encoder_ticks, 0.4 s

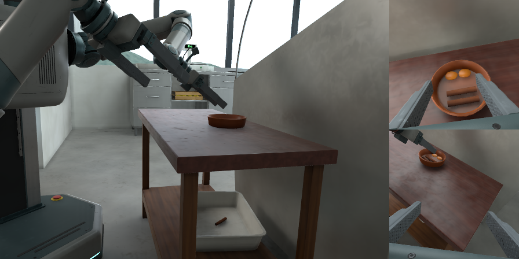R joints 55 20 -27 113 -105 89 -13, 615 0 622, 25 78 -57, 97 -24 9, 128. L joints -52 126 37 137 -135 90 128, 564 441 536, 57 53 -62, 68 -74 0, 84. Torso joints 380. Camera 1010 -559 625, -47 86 -17, 87 48 3
2672,2276,1746,3336,850,3060,1899,128,1456,3481,2469,3612,515,3069,3507,84,380

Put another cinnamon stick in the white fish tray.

2671,2275,1746,3337,850,3060,1899,128,1445,3548,2453,3598,543,3080,3585,84,380
